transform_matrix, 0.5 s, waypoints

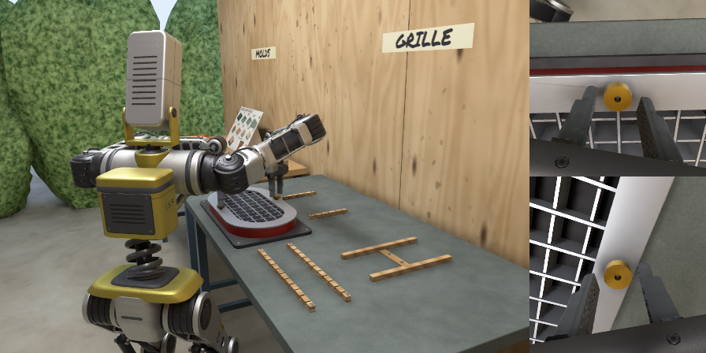R 497 -252 82, 0 0 -100, 91 -41 0, 40. L 370 -69 82, 0 0 -100, 94 34 0, 40. Base. Camera -994 -558 569, 94 22 -27, 22 -98 -4
right matrix: 0.407 0.913 0.001 0.497 0.913 -0.407 0.000 -0.252 0.001 0.001 -1.000 0.082; gripper: 0.040
left matrix: -0.341 0.940 -0.003 0.370 0.940 0.341 0.001 -0.069 0.002 -0.002 -1.000 0.082; gripper: 0.040
base: 0.000 0.000 0.000

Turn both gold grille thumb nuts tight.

right matrix: 0.405 0.914 0.002 0.497 0.914 -0.405 0.000 -0.252 0.000 0.002 -1.000 0.155
left matrix: -0.342 0.940 -0.004 0.370 0.940 0.342 0.003 -0.068 0.004 -0.003 -1.000 0.155
